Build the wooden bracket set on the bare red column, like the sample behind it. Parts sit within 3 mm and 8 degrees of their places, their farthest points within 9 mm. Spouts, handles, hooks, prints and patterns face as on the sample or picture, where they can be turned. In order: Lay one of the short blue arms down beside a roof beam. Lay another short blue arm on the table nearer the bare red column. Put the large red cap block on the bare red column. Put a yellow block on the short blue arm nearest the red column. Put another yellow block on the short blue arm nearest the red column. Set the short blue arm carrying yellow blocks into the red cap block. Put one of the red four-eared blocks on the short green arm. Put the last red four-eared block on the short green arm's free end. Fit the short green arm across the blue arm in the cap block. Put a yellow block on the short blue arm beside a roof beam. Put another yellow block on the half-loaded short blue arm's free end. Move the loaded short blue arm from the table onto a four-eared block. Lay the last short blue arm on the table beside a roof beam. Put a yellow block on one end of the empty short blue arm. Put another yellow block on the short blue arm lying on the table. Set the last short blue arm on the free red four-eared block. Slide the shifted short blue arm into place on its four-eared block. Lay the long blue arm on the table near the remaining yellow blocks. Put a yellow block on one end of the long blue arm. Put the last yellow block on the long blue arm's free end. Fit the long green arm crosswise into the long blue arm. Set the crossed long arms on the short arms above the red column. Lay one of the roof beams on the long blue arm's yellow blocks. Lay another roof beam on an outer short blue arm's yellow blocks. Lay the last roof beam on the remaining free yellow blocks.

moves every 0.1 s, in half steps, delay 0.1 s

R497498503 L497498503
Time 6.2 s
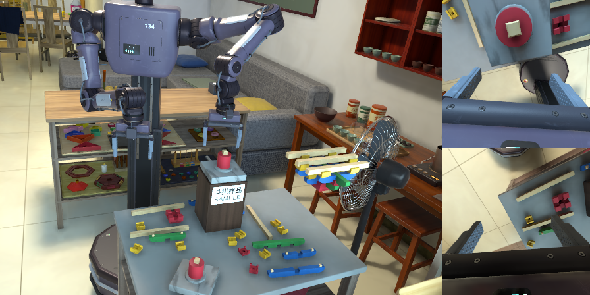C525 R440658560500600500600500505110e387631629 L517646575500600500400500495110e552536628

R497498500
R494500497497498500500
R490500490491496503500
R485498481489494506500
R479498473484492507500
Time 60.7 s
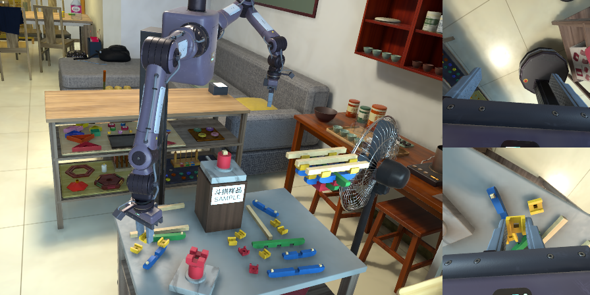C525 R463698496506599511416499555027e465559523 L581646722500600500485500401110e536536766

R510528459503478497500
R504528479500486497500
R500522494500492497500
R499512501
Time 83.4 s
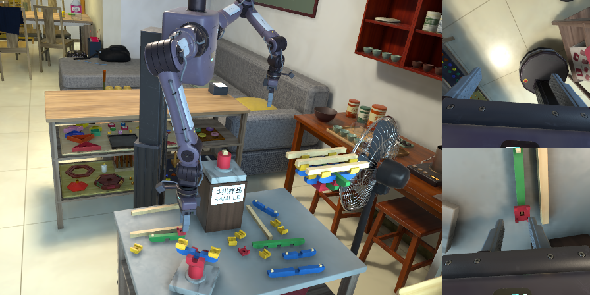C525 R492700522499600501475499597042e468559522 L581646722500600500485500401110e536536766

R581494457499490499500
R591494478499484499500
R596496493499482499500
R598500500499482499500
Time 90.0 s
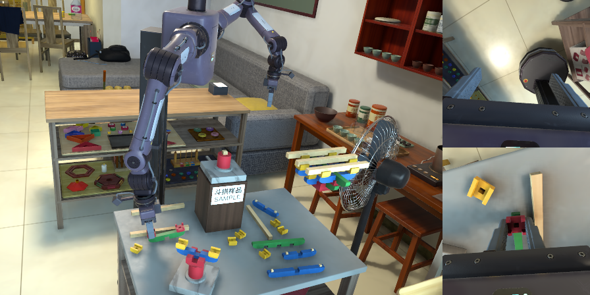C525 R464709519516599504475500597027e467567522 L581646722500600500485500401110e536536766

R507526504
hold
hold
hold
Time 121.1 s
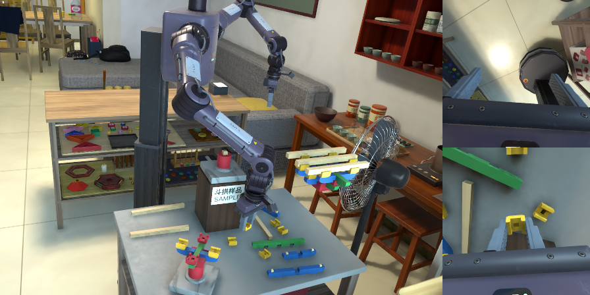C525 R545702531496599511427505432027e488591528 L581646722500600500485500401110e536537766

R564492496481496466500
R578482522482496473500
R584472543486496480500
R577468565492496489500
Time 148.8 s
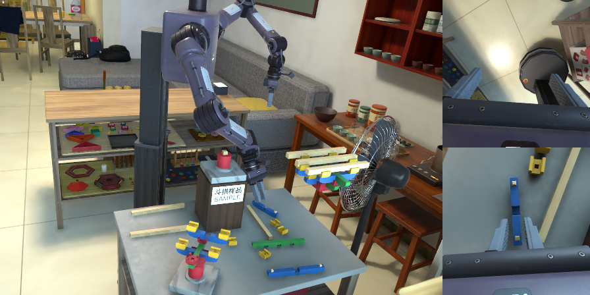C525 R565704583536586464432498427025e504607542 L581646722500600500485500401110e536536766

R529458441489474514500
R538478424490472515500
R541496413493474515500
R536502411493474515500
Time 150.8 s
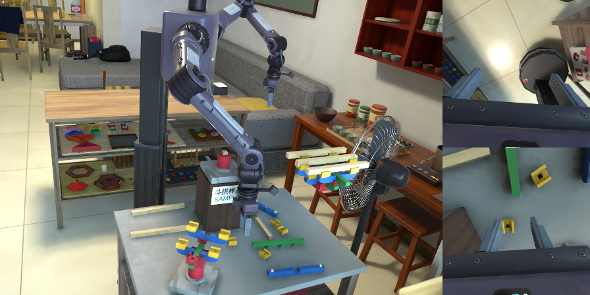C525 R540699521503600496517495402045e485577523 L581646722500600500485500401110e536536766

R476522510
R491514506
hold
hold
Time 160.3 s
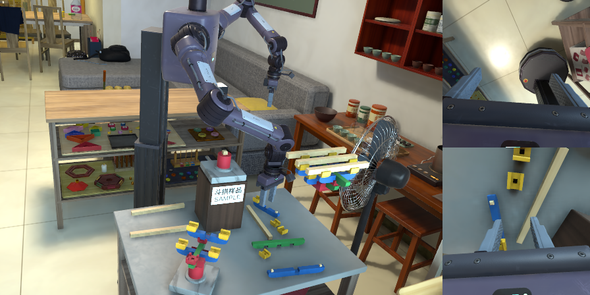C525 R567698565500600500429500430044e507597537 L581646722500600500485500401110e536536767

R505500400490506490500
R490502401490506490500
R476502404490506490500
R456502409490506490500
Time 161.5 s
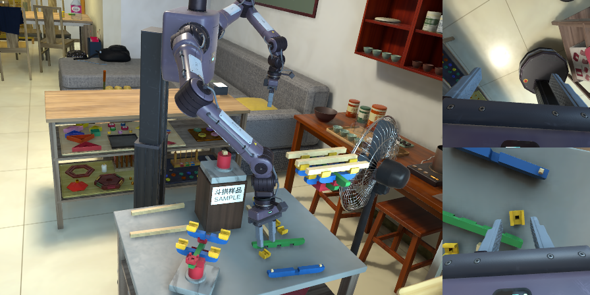C525 R561703510516597480421500438044e490587527 L581646722500600500485500401110e536536766

hold
hold
R499498501
R500502500
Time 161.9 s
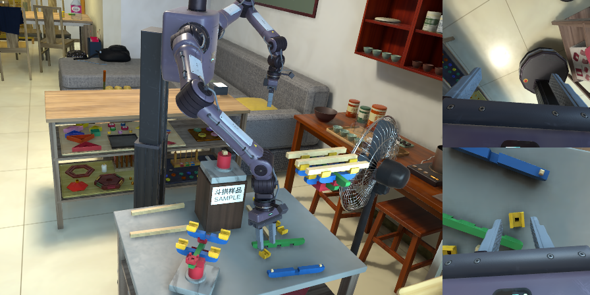C525 R561704510516597480421500438044e491588528 L581646722500600500485500401110e536536767

R499516501
R499532501499500501500
R499538501
R499534501500500500460
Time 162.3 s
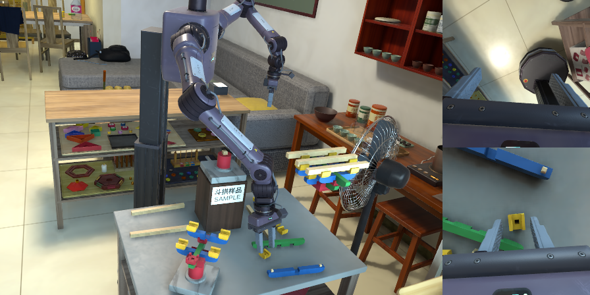C525 R561709510516597480421500438044e493591529 L581646722500600500485500401110e536536766

R496524501500500500460
R496514501500500500460
R497506500
R499500501500498500466
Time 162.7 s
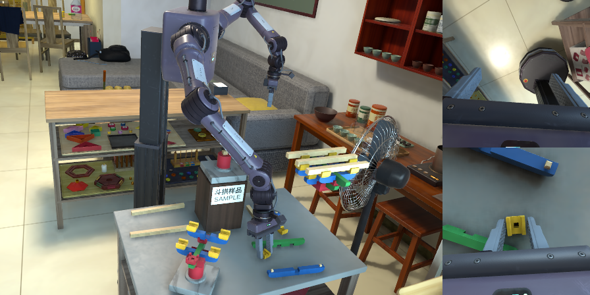C525 R561714510515597480421500438028e495595531 L581646722500600500485500401110e536536766

hold
R499500501
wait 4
R499486501
R497470503
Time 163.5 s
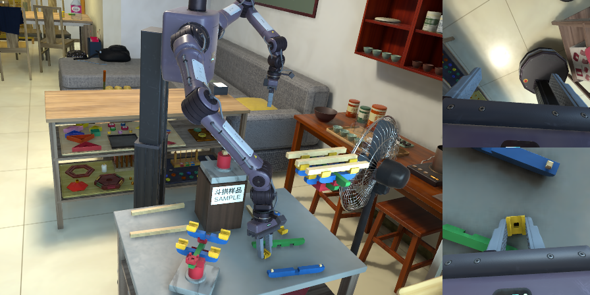C525 R561714510515597480422500438027e495595532 L581646722500600500485500401110e536536766

R499456501e490470484
R497450500e492468483
R497466500
hold
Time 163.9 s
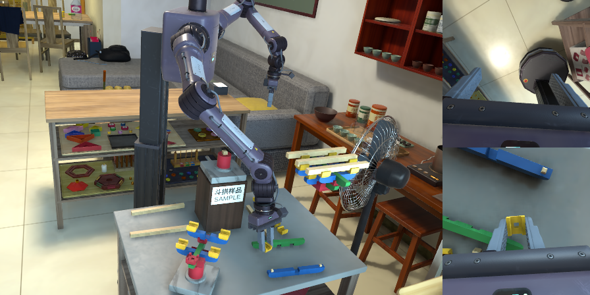C525 R561706510516597480422500437027e492589528 L581646722500600500485500401110e536537767

R500498503
hold
R499498501
R497496500 L497504503
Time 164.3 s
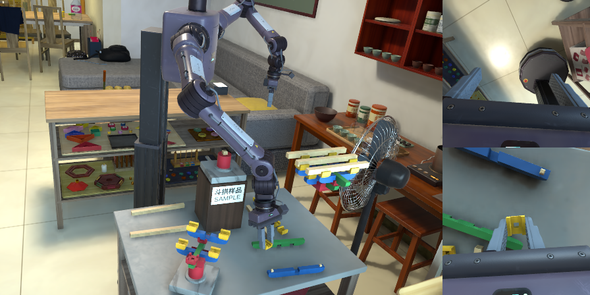C525 R561705510515597480422499438027e492588528 L581646722500600500485500401110e536537766

Re497508497 L496514501e504514496
Re494514494 L497524500e504524496
Re493516493 L499528501e504530496
Re494516494 L500528503e503530497
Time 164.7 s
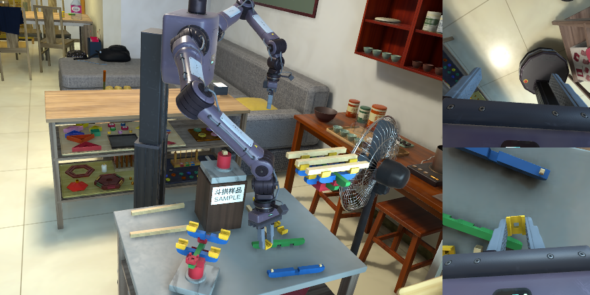C525 R561704510515597480422499438027e491590527 L581649722500600500485500401110e536540766

R499498501e494516494 L497528503e503530497
Re496516496 L496524501e503526497
R499498501 L497516500e506516494
L499506501e504508499
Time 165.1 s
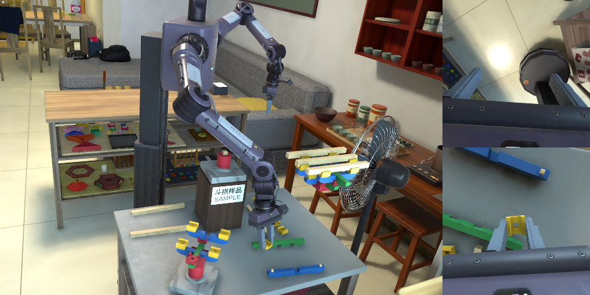C525 R561704510515597480422499438027e489592525 L581656722500600500485500401110e536546766

Le506502497
hold
hold
hold
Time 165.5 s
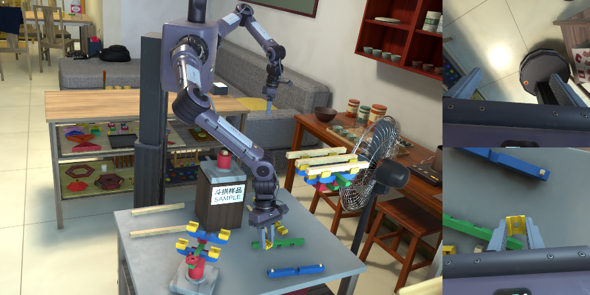C525 R561704510515597480422500438027e489593525 L581657722500600500485500401110e536547767

R488480517
R480464537
R480466559
R489480580
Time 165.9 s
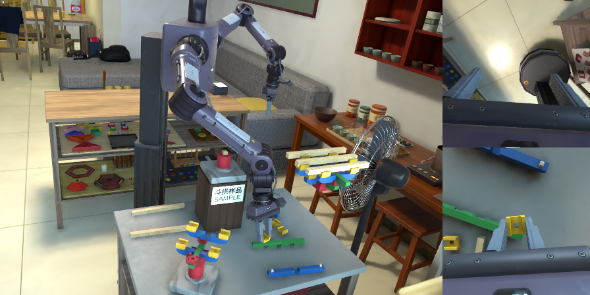C525 R558700515516597480422499438027e486590524 L581657722500600500485500401110e536547767

R520496584
R551508578
R563512576500498500500
R559512577500494500500
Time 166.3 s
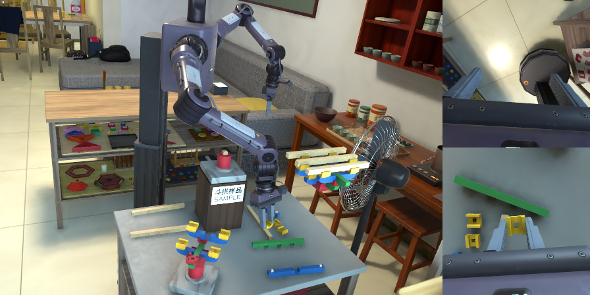C525 R565700534516597480422500437027e490594526 L581657722500600500485500401110e536547767

R549504584500490500500
R537496590500488497500
R526490595500488497500
R519492594500490500500
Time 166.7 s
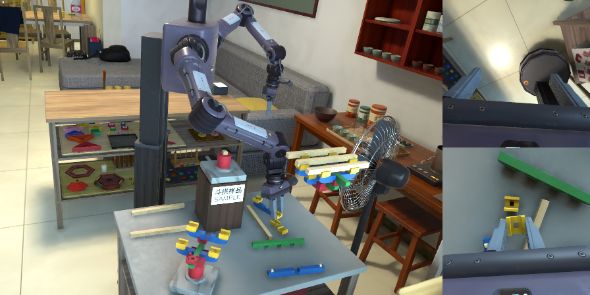C525 R575700553518597481427500432027e501602531 L581657722500600500485500401110e536547767

R516504582500494500500
R513516565
R505522540
R500524517
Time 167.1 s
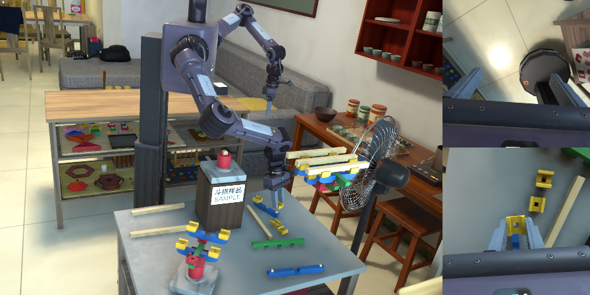C525 R579702569518597482430500429027e509608538 L581657722500600500485500401110e536547767

R499514504
hold
hold
hold
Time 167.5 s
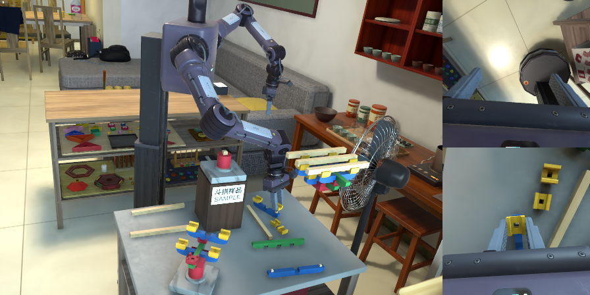C525 R579705570518597482430500429027e510610540 L581657722500600500485500401110e536547767

R497504500
R496510501500500503500
R496510501
R497508500
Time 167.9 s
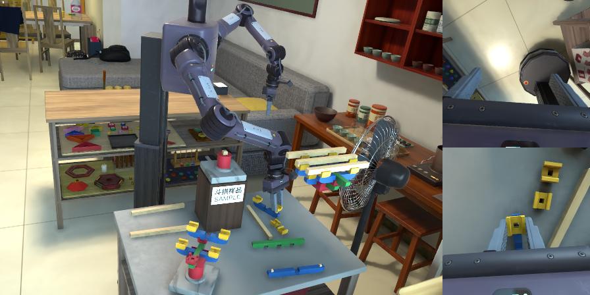C525 R579706571517597482430499429027e510610540 L581657722500600500485500401110e536547767

R497506497
R499504499
hold
hold
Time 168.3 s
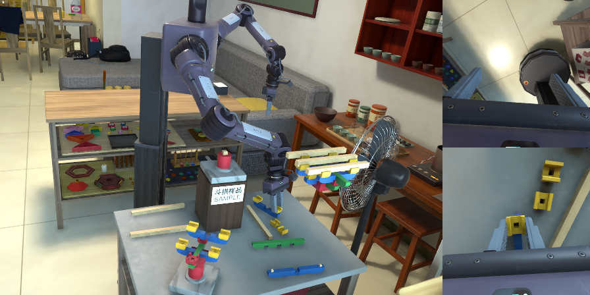C525 R579708570517597482430499429027e510611541 L581657722500600500485500401110e536547767

R497500500500500500511
hold
hold
hold
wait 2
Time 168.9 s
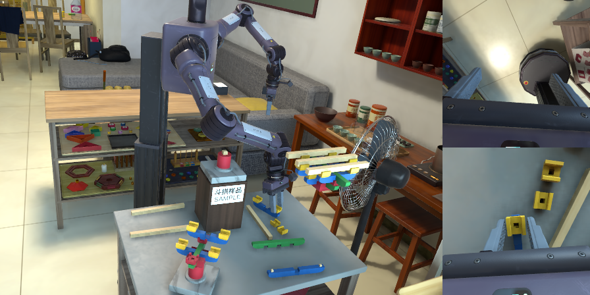C525 R579708571517597482430499429038e510611541 L581657722500600500485500401110e536547767

hold
hold
R499472499e507486493
R497450500503500500475
R497460500507502504500
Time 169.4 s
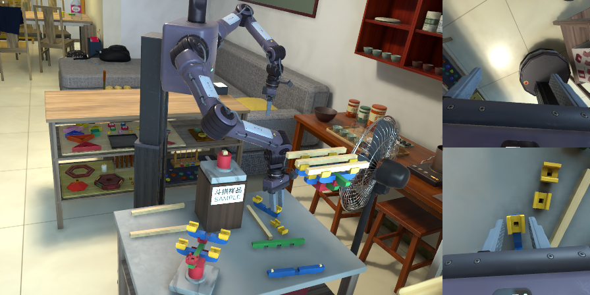C525 R579704570517597482430500429038e510610540 L581657722500600500485500401110e536547767

R496482501511502511500
R499492501517500517500
R503492497520500520500
R504494496521500521500
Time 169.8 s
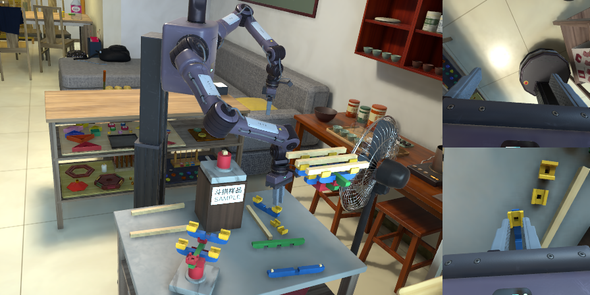C525 R579700571508599492429500429014e512607539 L581657722500600500485500401110e536547767

R503496497521500519500
R499500499518500516500
R497506500515500516500
R497506503511498511500e529494519
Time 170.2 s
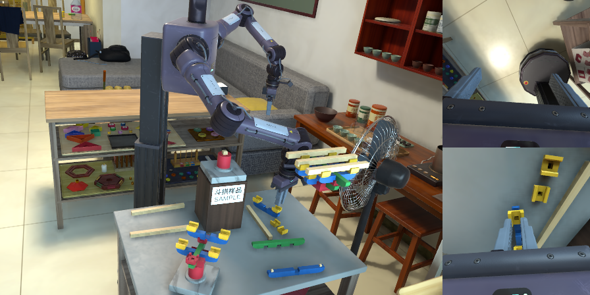C525 R580700570493600507429500429013e517607542 L581657722500600500485500401110e536547767

R496506501507498507500
hold
hold
hold
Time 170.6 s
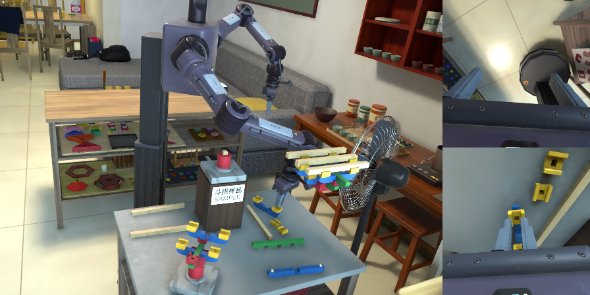C525 R579701570488599512430500429013e521606545 L581657722500600500485500401110e536547767

hold
R497510500
R497518500
R497516500
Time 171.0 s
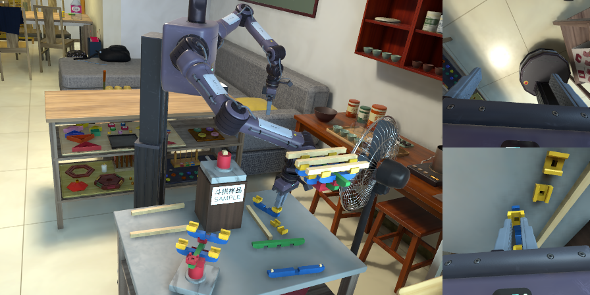C525 R579703570488599512430500429013e521607545 L581657722500600500485500401110e536547767

R497512500
R499512499
R500512497
R497516500
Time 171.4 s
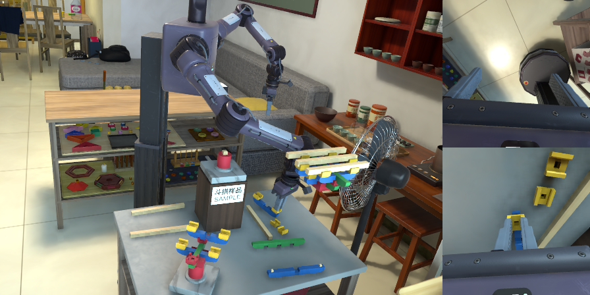C525 R579705570488599512430500429013e521608546 L581657722500600500485500401110e536547767

R494522503
R493524504
R493530504
hold
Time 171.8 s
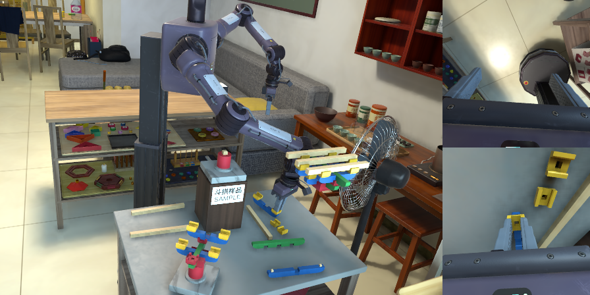C525 R579706570489599512430500429013e522608547 L580657722500600500485500401110e536547767

R491530503
hold
R491530503500502500500
hold
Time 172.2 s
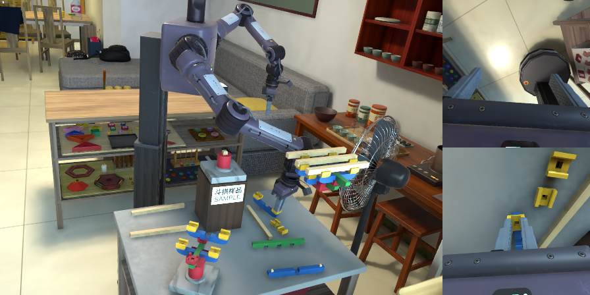C525 R579707570488599512430500429013e523608548 L581657722500600500485500401110e536547766

hold
R494516503
R496502501
R496500501492500491500
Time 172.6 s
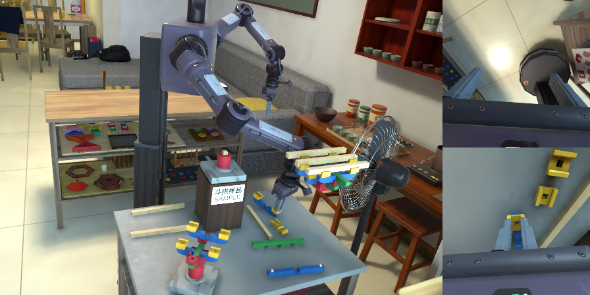C525 R579706571487598512429500429013e523609548 L581657722500600500485500401110e536547766

R493498504486500483500
R489496506485500481500
R489492506485500484500
R494474503490500490500
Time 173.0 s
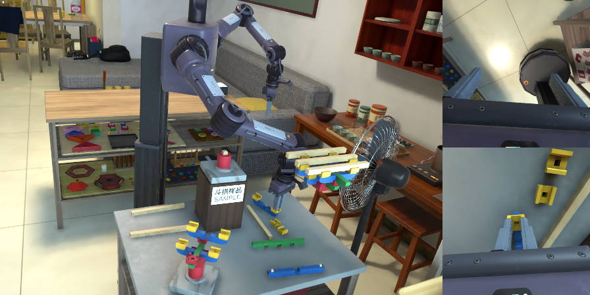C525 R578706572498600502430500429013e517608544 L581657722500600500485500401110e536547767

R497456503497500497518
R491460508
R481480515
R473502524
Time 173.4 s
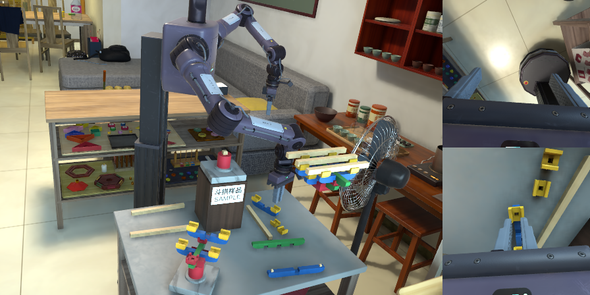C525 R577698573500600500430500429013e515606540 L581657722500600500485500401110e536547767

R471518525e499504501
R480524517
R491520506
R496512501
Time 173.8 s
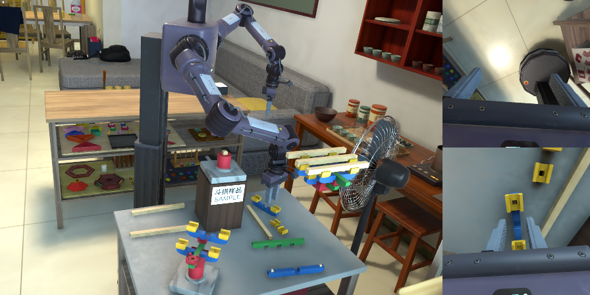C525 R573702578500600500429500429031e514607540 L581657722500600500485500401110e536547767

hold
hold
hold
R499516499
R500534500501500501500
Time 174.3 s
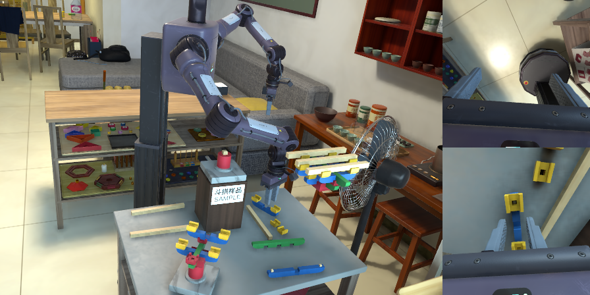C525 R572703578500600500430500429031e514607540 L581657722500600500485500401110e536547767

R499538501
R499534501501500499469
R497524500
R497514500
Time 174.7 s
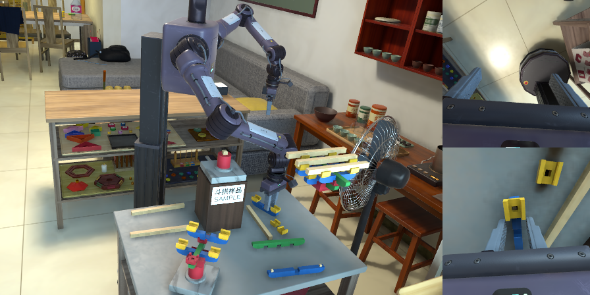C525 R573711578500600500429500429031e514610543 L581657722500600500485500401110e536547767

R497506500500500500500
hold
hold
hold
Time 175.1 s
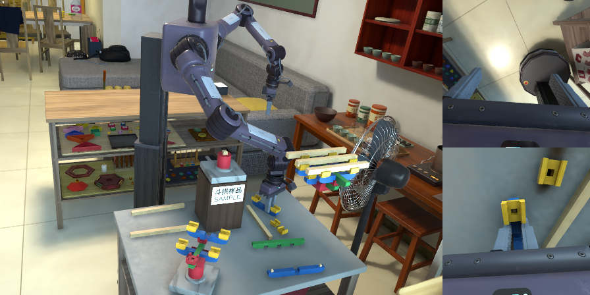C525 R572713578500600501430500429014e514611543 L581657722500600500485500401110e536547767

hold
hold
R499486499
R499470499
R500456500
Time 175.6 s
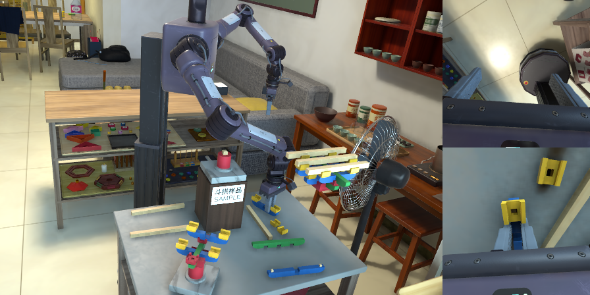C525 R572712578500600500429500429014e514611543 L581657722500600500485500401110e536547767

R497448500
R494440494499504499500
R492432489499506496500
R486418474499508493500
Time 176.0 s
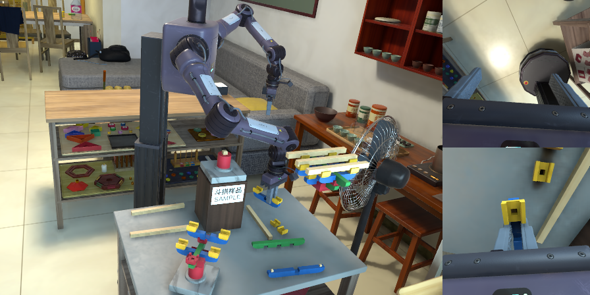C525 R572701577501600500429501430014e513607539 L581657722500600500485500401110e536547767

R481408463499508490500e462448456
R476406456499508487500e455438454
R475406454499510487500e448440458
R475410449499510487500e440444464
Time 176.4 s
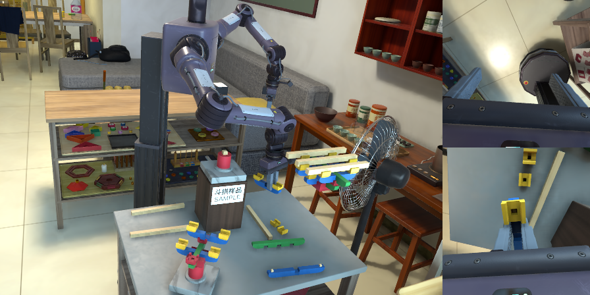C525 R569681570509600499425506434014e504596530 L581657722500600500485500401110e536547767

R477412445499508487500
R475416440499508487500
R477418436499506487500
R477422430499504490500
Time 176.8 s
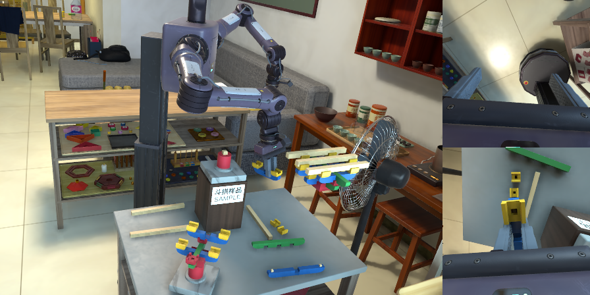C525 R564662557519598496421513440014e488582523 L581657722500600500485500401110e536547767

R474430425499500490500
R468444419497496494500
R457460413497492497500
R450478412497486500500
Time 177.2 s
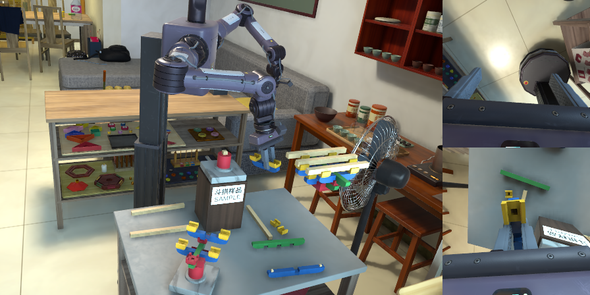C525 R558646541525597495422517440014e471570522 L581657722500600500485500401110e536547767

R443496410494482503500
R439510414494480506500
R436520417496480507500
R436526417496478507500
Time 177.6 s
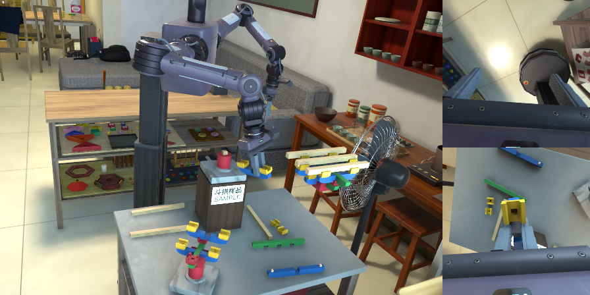C525 R546645521524597495430514430014e457560525 L581657722500600500485500401110e536547767

R437528419494476508500
R437530419496474510500e499498501
R437532419497476511500
R442532417497478511500
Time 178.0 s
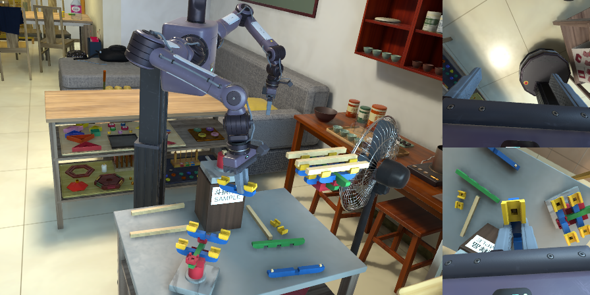C525 R532651502518598497444508418014e453556527 L581657722500600500485500401110e536547766

R443534419497480511500
R443536419500482511500
R443538419500482511500
R444540420500480511500
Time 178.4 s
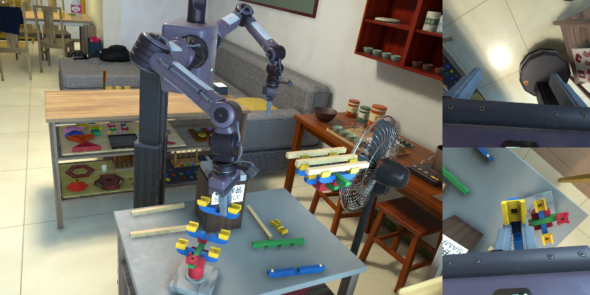C525 R520660483510599498457503410014e458558525 L581657722500600500485500401110e536547766

R447544423500480511500
R455546437500484508500
R464546454500488508500
R478538474500492506500
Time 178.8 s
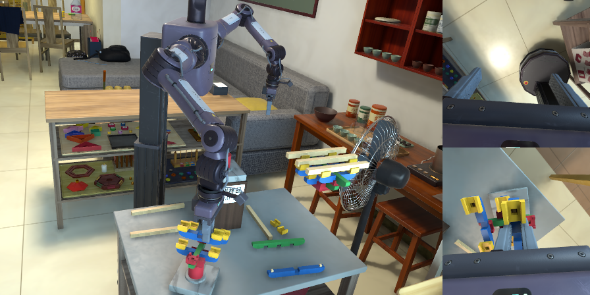C525 R508671465502600501471501404014e471572522 L581657722500600500485500401110e536547767

R489528491
R494514500499498501500
hold
R497496503
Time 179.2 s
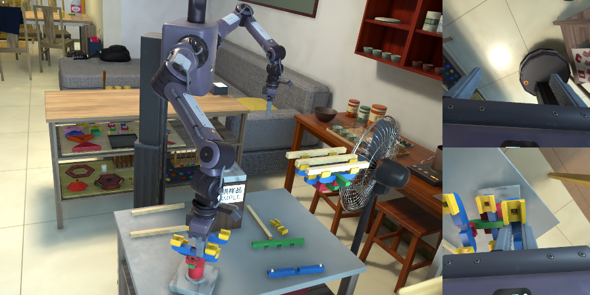C525 R506677462500600501474501403014e473575522 L581657722500600500485500401110e536547767

hold
hold
hold
R499498504
R499496507
